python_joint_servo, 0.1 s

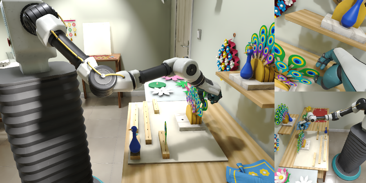R joints 22 42 72 36 -53 32, 556 -555 976, 27 22 -94, 79 -60 8, 20, tips 15 29 124, 24 64 125, 6 64 125, -10 41 61, -22 39 56. Torso joints 445. Base. Camera -149 -1041 1332, 53 77 -35, 82 -57 -4
arm.servo_j([0.391, 0.731, 1.265, 0.623, -0.928, 0.560])
arm.gripper.move(0.020)
arm.move_thumb(0.015, 0.029, 0.124)
arm.move_index(0.024, 0.064, 0.125)
arm.move_middle(0.006, 0.064, 0.125)
arm.move_ring(-0.010, 0.041, 0.061)
arm.move_little(-0.022, 0.039, 0.056)
torso.move(0.445)
base.move(0.000, 0.000, 0.000)

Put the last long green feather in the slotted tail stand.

arm.servo_j([0.328, 0.799, 1.396, 0.564, -1.031, 0.614])
arm.move_index(0.025, 0.064, 0.125)
arm.move_ring(-0.010, 0.042, 0.064)
arm.move_little(-0.021, 0.039, 0.058)
